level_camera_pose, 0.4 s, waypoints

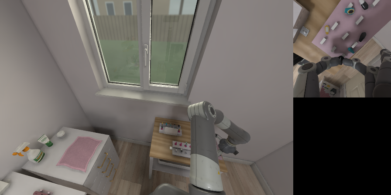R 592 851 346, 2 100 1, 90 -2 43, 6, tips 0 -18 158, 30 115 165, 0 11 159, -30 115 165. Base. Camera 891, 0 62 79, 100 0 0
R648713337502600501590498543006t500500500i500500500m500500500r500500500 B500500500

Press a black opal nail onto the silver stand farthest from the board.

R638699337502600501578498562000t500503499i500499500m500496498r500499500
